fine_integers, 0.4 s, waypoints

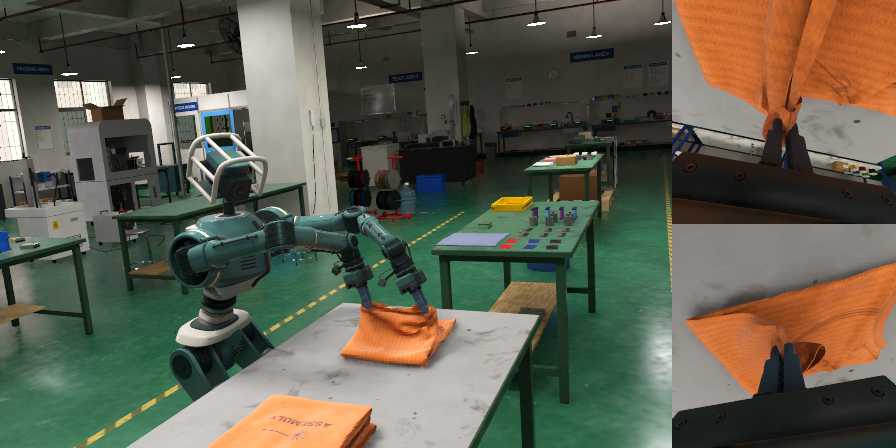R 471 90 925, 29 2 -96, 1 100 2, 4. L 664 87 922, 45 -4 -89, 3 100 -3, 7. Base. Camera 1299 -1636 1512, -46 87 -16, 89 46 -9
47104,9002,92544,165,28515,327,359,66398,8656,92213,244,26730,-489,671,0,0,0

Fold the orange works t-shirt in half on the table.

47070,8987,92574,174,28514,317,170,66389,8664,92236,245,26721,-486,792,5,4976,-6
